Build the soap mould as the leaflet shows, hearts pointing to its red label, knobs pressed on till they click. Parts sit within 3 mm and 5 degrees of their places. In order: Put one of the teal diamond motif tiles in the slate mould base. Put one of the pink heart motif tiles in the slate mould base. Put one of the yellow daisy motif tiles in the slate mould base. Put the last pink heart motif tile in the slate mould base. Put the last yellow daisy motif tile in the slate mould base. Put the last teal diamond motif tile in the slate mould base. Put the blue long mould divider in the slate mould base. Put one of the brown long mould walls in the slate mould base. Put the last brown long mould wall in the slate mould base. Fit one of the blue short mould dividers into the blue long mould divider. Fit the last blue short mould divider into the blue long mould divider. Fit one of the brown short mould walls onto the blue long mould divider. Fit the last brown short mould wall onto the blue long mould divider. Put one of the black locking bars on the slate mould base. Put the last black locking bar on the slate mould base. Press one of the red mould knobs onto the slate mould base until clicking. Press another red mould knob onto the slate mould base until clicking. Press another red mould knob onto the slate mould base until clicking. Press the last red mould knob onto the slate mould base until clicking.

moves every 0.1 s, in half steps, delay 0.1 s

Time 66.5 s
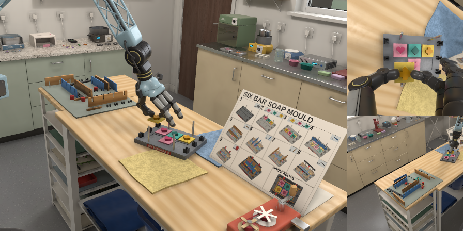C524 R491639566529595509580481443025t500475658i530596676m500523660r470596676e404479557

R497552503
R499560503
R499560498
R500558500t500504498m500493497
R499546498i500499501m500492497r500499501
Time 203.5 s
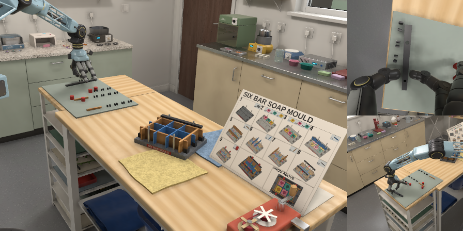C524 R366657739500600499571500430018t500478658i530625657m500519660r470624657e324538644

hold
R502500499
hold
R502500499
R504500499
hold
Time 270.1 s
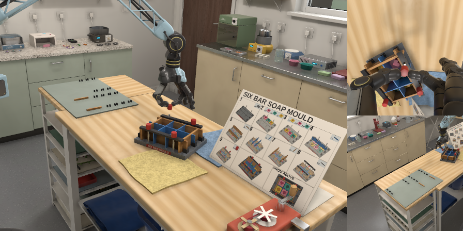C524 R505636588499600498589502546015t500479658i530595676m500516660r470595676e414498570

R500500500
hold
R500504500
R498516501
R496528501501500497500e503512509
R496528501
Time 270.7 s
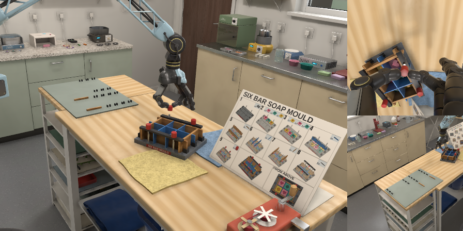C524 R505637588500600498589501546015t500479658i530595676m500516660r470595676e415499571

R498520501
R499514498
R501514497
R500514500
R500514500
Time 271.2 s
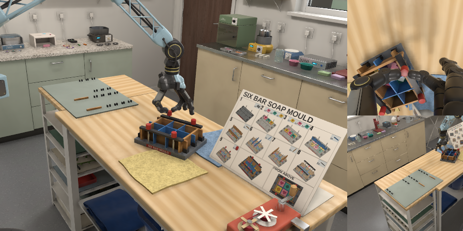C524 R505643588501600498589500546015t500479658i530595676m500516660r470595676e416502572

hold
hold
hold
R500506500t500508496m500488494
R500512500m500487494
R500516500
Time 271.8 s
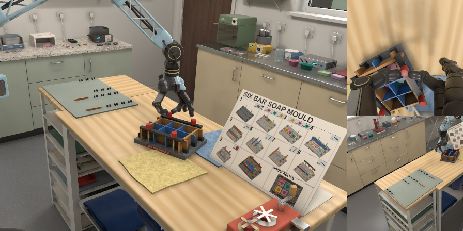C524 R505644588501600498589500546015t500479657i530595676m500516660r470595676e416503572

R500518500
R500518500
R500518500
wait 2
R500508500
R500500500
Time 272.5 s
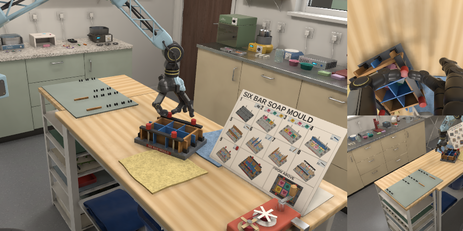C524 R505645588501600498589500546015t500478656i530595676m500516659r470595676e417504572

R500494500
R498490501
R500490500m500487493
hold
Rt500510495m500485492
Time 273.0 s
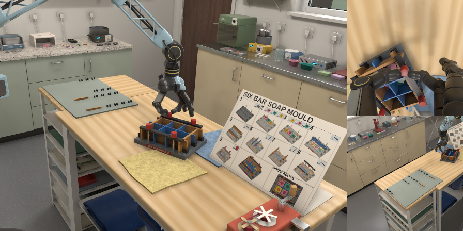C524 R505644588501600498589500546014t500479658i530595676m500516661r470595676e416503572

hold
R500500500
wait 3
Rt500509495m500487493
Rt500504498m500494497
Rt500499500m500500501
Rm500501500
Rt500499500
Rt500499500m500501499
Rt500497500m500503500
Rt500493500i500507497m500508499r500507497
